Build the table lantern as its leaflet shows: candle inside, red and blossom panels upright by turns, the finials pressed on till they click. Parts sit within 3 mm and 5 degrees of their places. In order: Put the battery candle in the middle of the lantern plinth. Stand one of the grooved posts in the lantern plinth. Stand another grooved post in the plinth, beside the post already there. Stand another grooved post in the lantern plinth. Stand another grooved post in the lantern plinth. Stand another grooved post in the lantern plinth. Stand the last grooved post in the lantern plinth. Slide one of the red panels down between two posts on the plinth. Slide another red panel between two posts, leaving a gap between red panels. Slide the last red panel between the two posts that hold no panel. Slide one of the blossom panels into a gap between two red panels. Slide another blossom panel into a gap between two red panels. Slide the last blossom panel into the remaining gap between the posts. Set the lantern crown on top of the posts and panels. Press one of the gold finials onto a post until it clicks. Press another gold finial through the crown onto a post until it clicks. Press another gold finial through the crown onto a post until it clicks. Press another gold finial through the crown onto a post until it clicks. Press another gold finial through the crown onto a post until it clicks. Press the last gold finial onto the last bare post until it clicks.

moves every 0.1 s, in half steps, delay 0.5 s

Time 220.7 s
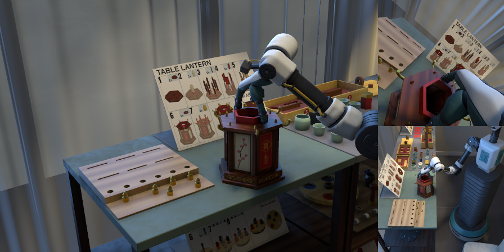C520 R539602546501600501447499585096t516488623i523603625m506606625r490541561l479540556e609601496

R452438506r500500502
R459456503500502500500i500499500
Rr500499501
R500494497
hold
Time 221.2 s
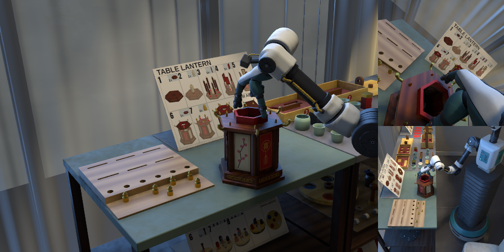C520 R538595547501600501447499585096t516488623i523606624m506606625r490541564l478540559e604598497

Ri500501500
hold
R500498497
R497500498
hold
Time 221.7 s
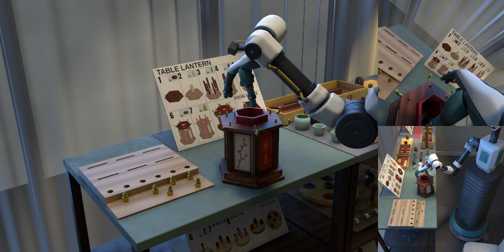C520 R533590548501600501448500585096t516488623i523605624m506606625r490540566l478540559e597593497

hold
hold
R460488496500504500500t499508501i500494501m500495500
R414480493500508500500t499516501i500485501m500488500
R386484476499510502500t500515501i500485501m500488500
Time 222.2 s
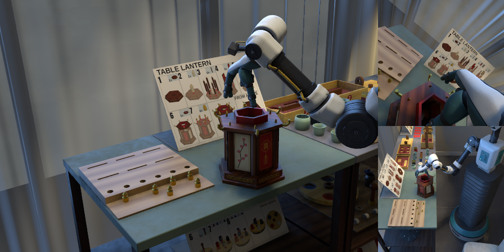C520 R532590548501600501448500585096t516488623i523606624m506606625r490540566l478540559e597593497

R391502460500510500500t500513500i500488500m500488500
R414536450502508501500t500513500i500488500m500488500
R437566448502506501500t500515500i500488500m500488500
R462592452500504503500t500514500i500488500m500488500
R473600456500504503500t500511500i500488500m500488500
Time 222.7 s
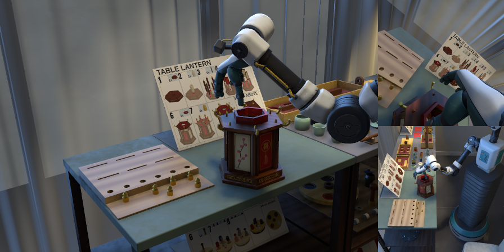C520 R519588547501600500451500587078t515502624i523593625m506596625r490540566l478540559e587586493

R481608460t500509500i500488500m500488500
R483608461500504500500t500507500i500495500m500488500
R486606463t500502500i500495500m500495500
R487600464t500503500i500497500m500495500
R491582473500502503500t500504499i500496499m500498499
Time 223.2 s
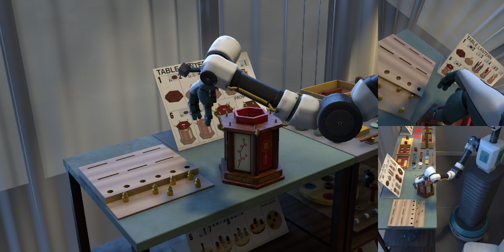C520 R503608534500600500456500590038t515522624i523573625m506576625r490540566l478540559e582585481

R494558482t500502500i500498500m500497500
R499530492t501506498i500496499m500497499
R501510496t500499500i500501500m500501500
Ri500501500m501500500
Rm500501501
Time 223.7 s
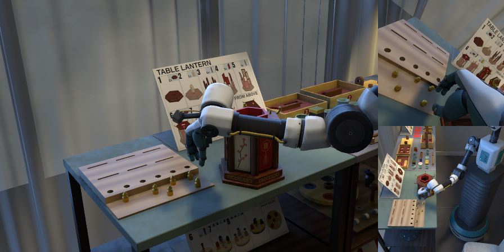C520 R499631527501600500458500591024t515528624i523566625m506567625r490540566l478540559e585588476

hold
hold
hold
R501494498
R503494500
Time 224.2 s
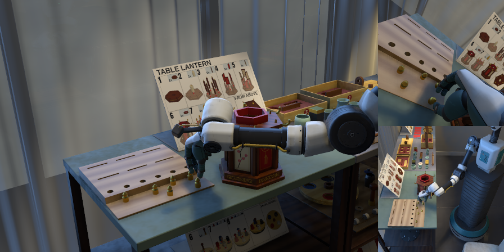C520 R499635526500600500458500591022t515528624i523565625m506566626r490540566l478540559e585588476

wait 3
R501514496501500498500
R501530496
R501536496
R501526498
R502514497
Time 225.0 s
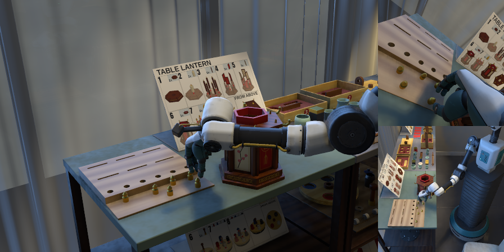C520 R499635526500600500458500591022t515528624i523565625m506566626r490540566l478540559e585588476

hold
hold
hold
hold
Rt500504500i500496500m500494499
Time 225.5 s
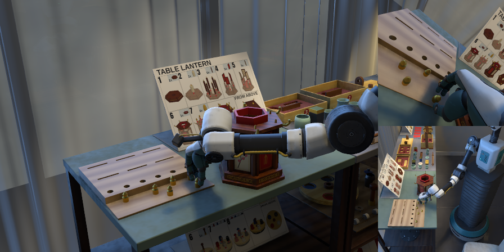C520 R499642526501600500458500591022t515528624i523565625m506566626r490540566l478540559e585588476

hold
Rt500504500i500496500m500495500
Rt500503500i500496500m500496500
Rt500503500i500496500m500496500
Rt500503500i500496500m500495500
Rt500503500i500495500m500495500
Rt500499500i500499500m501500500
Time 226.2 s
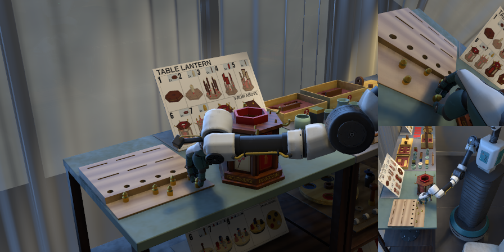C520 R499642526501600500458500591014t515532624i523561625m506560625r490540566l478540559e585588476

Rt500504499i500499499m500499499
Rt501507498i499499499m500498498r500500497l501500498
R500490497
R500474497t500507498i499497499m500497499r500500497l501500497
R501462498r500500497
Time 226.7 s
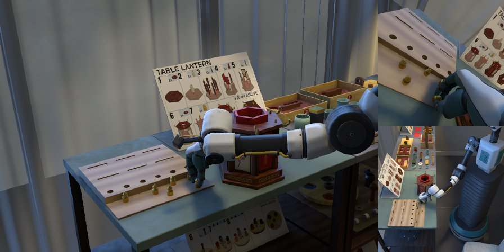C520 R499642526500600500458500591008t515534624i524557626m506556626r490540566l478540559e585588476

R501458498l500500498
R502468497r500500497l500500498
R500480497l500500498
R501490498
Rm500496498r500501498l500501498
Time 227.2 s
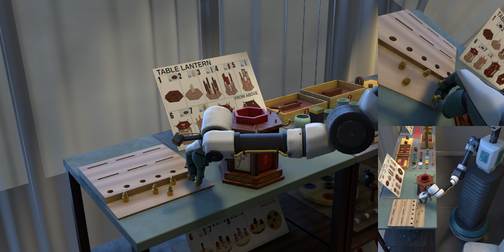C520 R499639526500600500458500591006t515536624i523557625m506556625r490540562l479540556e585588476

hold
R503494500
R505478507m499496498r500502499l500501499
R509456517500498500500
R514426534502498501500
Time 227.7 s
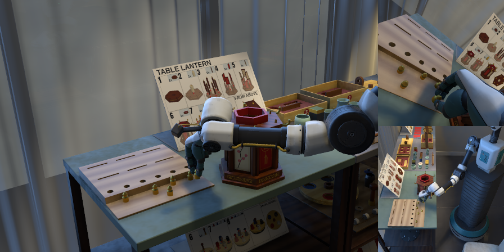C520 R499635526501600500458500591006t515536624i523557625m507556625r490540559l478540553e585588476

R517408544502498501500
R519396550503498500500
R519392550
R522392550501496498500
R526392548503496500500
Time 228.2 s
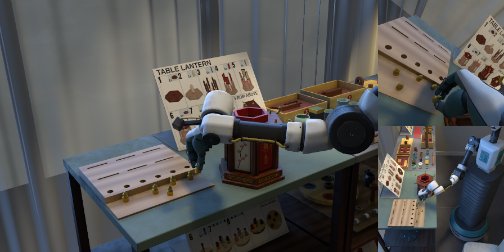C520 R501628530500600500458500591006t515536624i523557625m506556625r490542557l478541552e585588477

R541396545503496500500
R557408537503496500500
R583426527503496500500
R601452514503494500500
R614474504504494501500
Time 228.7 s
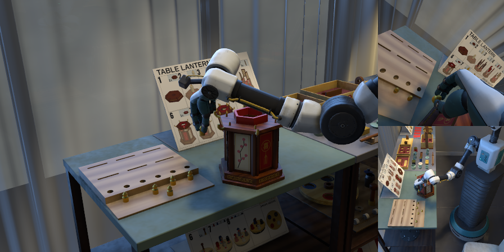C520 R505602543500600502456498590006t515536624i523557625m506556625r490542557l478541552e583584487

R618490499506494499500
R619504504504494498500
R616508515504494498500
R607516529503494500500
R590524535503496500500
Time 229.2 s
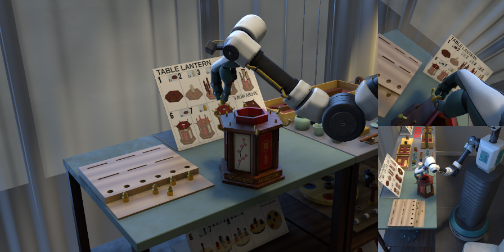C520 R528587549499600506451495587006t515536624i523557625m506556625r490542557l478541552e592590495

R559534526501496498500
R527536511
R504524498
hold
R498500496
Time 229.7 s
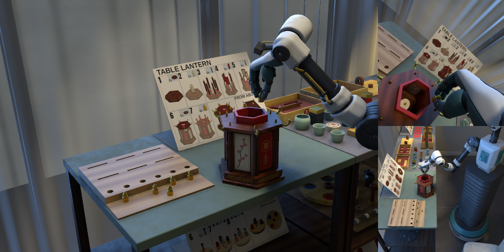C520 R552590555499600509448492585006t515536624i523557625m506556625r490542557l478541552e620599509

hold
hold
hold
R500502497t500507498i500497499m500495498
R500508497t500510497i500495499m500494497
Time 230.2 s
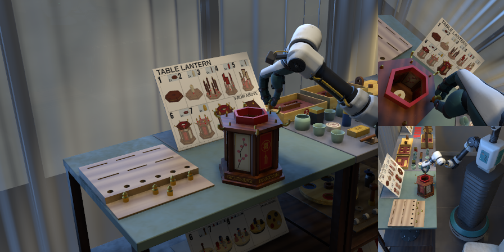C520 R555596556499600509447492584006t515536624i523557625m506556625r490542557l478541552e628600512

R500514497502500501500t501511497r500501499
R500516497m500493497l500500499
R500518497
R500520497499500502500i499495498
R500518497m499492496
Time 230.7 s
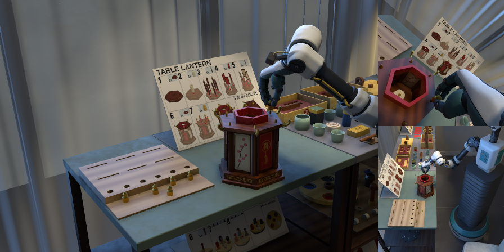C520 R556597556500600509447492584005t515536624i524557625m506556625r490542557l478541552e629600512

R501520498
R500510500498500499500
R498500499t501507498i499498500m500494498
R498498499t501505499i499499500m500495498r500499501l501500502
hold
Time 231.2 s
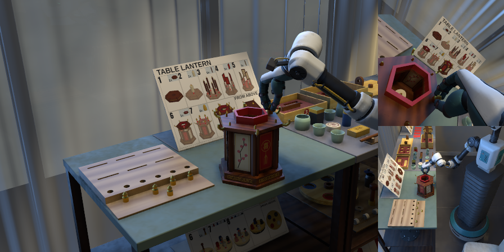C520 R556600556497599510447490584004t515537624i524556625m506556625r490543556l478541551e632601511

Rt501507498i499497499m499494497r500499502l501499502
hold
Rt501509497i499496499m500493497r499500500
Rt501506498i500497499m500496498r500500499
Rt500501500i500499500m500499500
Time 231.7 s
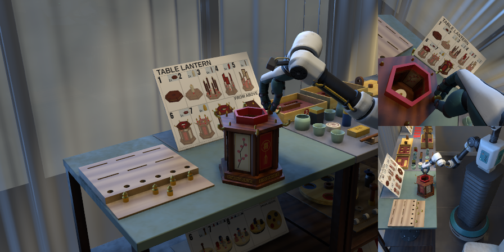C520 R556600557498600509447491584005t515536624i524556625m506556625r490542557l478541552e632601511

Rt500498500i500502500m500502500
Rt500496500i500504500m500504500
Rt500492500i501510500m500510500r500500501l500500501
Rt500491500i500510500m500509500r500498503l500500502
Rt500494500i499507500m500506500r500497504
Rt500499500i499501500r500499505
Rr500500504l500500502
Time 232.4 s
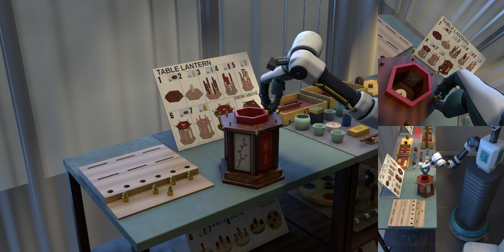C520 R556600556498600509447491584008t515535624i524558625m506557625r490542558l479540553e632601511

Ri500498500m500499500r500501503
R500488497r500500502
R500472497r499500502l500500502
R491454493500498500500
R468444480500490500500
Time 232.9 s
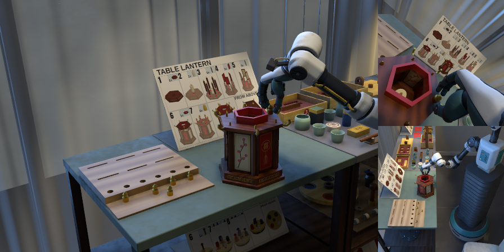C520 R556600556498600509447492584024t515528624i523566626m506566625r491540563l478540555e632601511

R440448466498482499500
R416462454498476499500l500499501
R406478448497472498500
R401486445497470498500
R402488446498470499500l501500501
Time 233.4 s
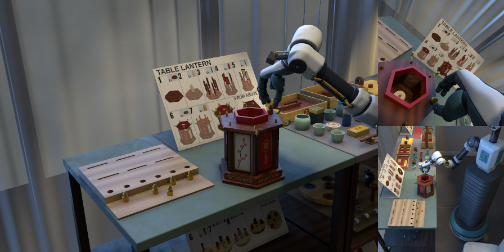C520 R554593555498600509445492583022t515528624i523565626m506565625r490540566l478540558e625599511

R401490445498470499500
R402494446498470499500
R401498445498470499500
R402510446497472500500
R408526448497472500500
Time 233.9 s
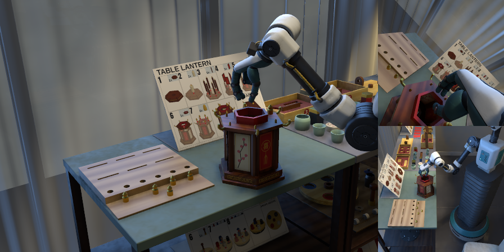C520 R531588543498600506427495568022t515528624i523565626m506565625r490540566l478539559e600595497

R416546452497474500500
R427564457498478499500
R434578464498482499500
R445588469499484502500
R453594473499484502500
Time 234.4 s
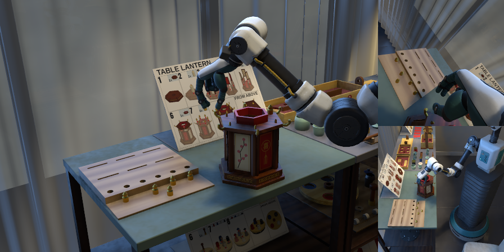C520 R507590531499600503412498548022t515528624i523565626m506565625r490540566l479540560e585587486

R457600474499486502500
R457598474499488502500
R459596475499488502500
R463586479500488500500
R476568486500492500500
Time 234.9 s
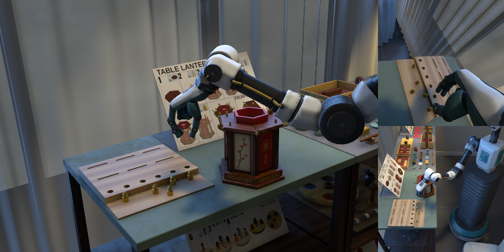C520 R489612522500600501405500531022t515528624i523565625m506565625r490540566l479540560e582584482

R486546492
R497522498
hold
hold
hold
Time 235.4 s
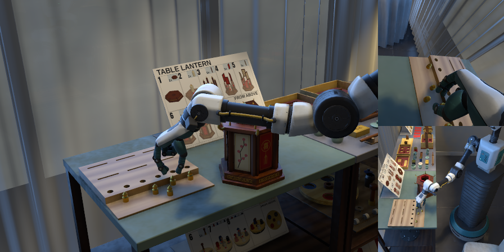C520 R480633517501600501402501522022t515528624i523565625m506565625r490540566l479540560e578579482

R502516497
R502532497
R502536497
R501524498
R501512498
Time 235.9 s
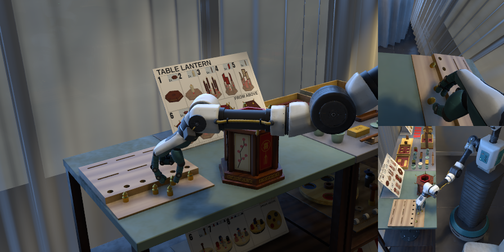C520 R480635517500600501403500522022t515528624i523565625m506565625r490540566l479540560e577578483

hold
hold
hold
Rt500504500i500495500m500495500
hold
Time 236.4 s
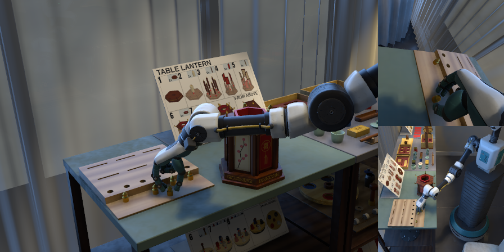C520 R480642517500600501403500522022t515528624i523565625m506565625r490540566l479540560e576577483

Rt500504500i500494500m500495500
Rt500504500i500494500m500495500
Ri500494500m500495500
Rt500504500i500494500m500495500
Rt500499500i500499499
R502498497t500504499i499497499m500498499r500500499l500500499
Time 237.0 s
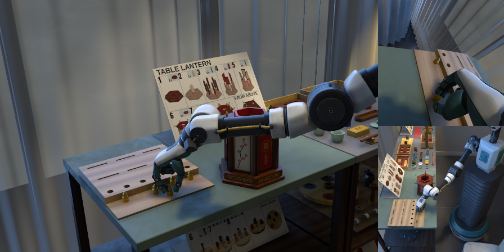C520 R480642517500600501403500523014t515532624i523560626m506560625r490540566l479540560e576577483

R502496497t501508497i499497498m500498498r500500497l500500497
R502484497t500505498
R502468497t500504499i500497499r500500497
R501458498t500504499m500497499r500500497l501501498
R501460498l501501498
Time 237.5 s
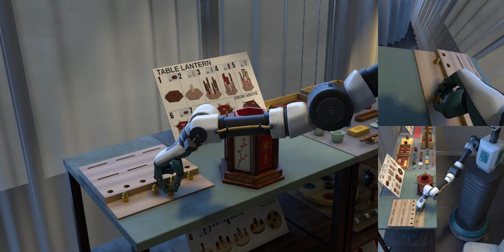C520 R480642517500600501403500523007t515533624i523555626m506555626r490540566l479540559e576577483

R500472497r500501498
R501486496t501505499m500498499l500500499
hold
hold
R512478497500494500500
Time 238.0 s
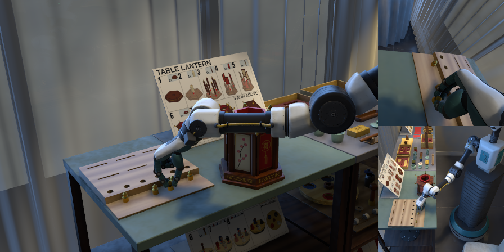C520 R480636517500600501403500523006t515534624i524555625m506555625r490540562l479540555e577578483

R527456495499488502500
R545430495499482502500
R557414492499476502500i499496499m500497499r500501499
R563402491500472500500t501506499r500501498l500500499
R564400490500472500500t501507498m500496498
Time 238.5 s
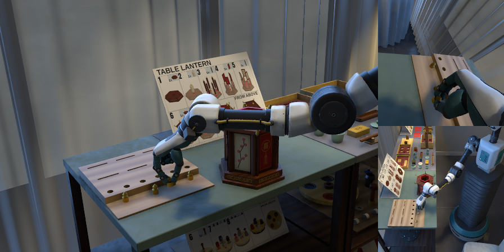C520 R481633516500600500402500520006t515534624i524555625m506555625r490541561l478540555e578579482

R569400490500470500500i499496498r500501498l500501498
R573406494499466502500
R581418500499462502500
R585432506497460500500
R585454511498460499500
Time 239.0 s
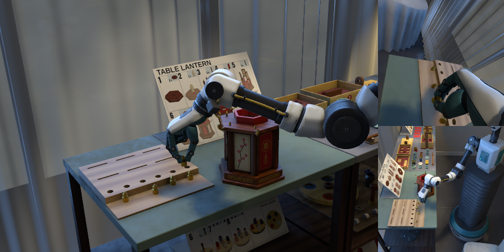C520 R495612515498600500400498500005t515535624i524554626m507555625r490542559l478540554e586588483

R583470517500460500500
R584484520499460502500
R582490522497458500500
R583494524497458500500
R580494528499460502500
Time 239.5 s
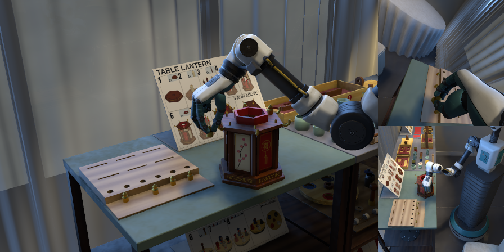C520 R512596516497600499404496472005t515535624i524554625m507555625r490542558l478541552e594592494

R580492535499460502500
R579488539497460500500
R575484547497460500500
R573482550497460500500
R569484554498460503500
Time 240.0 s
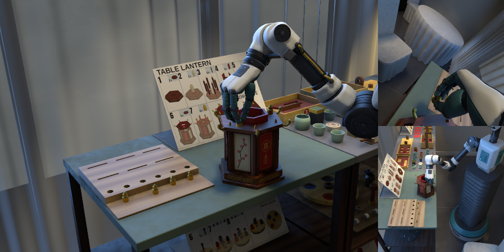C520 R534594523495600498421495438005t515535624i524554625m507555625r490542558l478541552e613592516

R563492550498464503500
R542512533499478502500
R520528516500490500500t501506499
R506524502t501505499i499497500m499497499
R500508500r500500501l501499501
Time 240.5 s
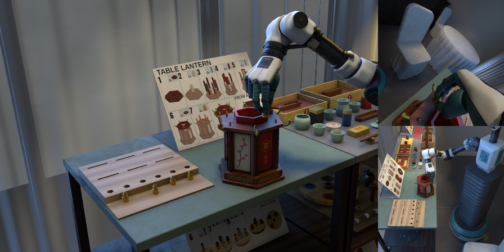C520 R552592535495600496447494415005t515535624i524554625m507555625r490542558l478541552e633578538

hold
hold
hold
R501498496498500499500t501509498i499495498m500496498
R499500494497498498500t501510497i499494498r500500499l500501499
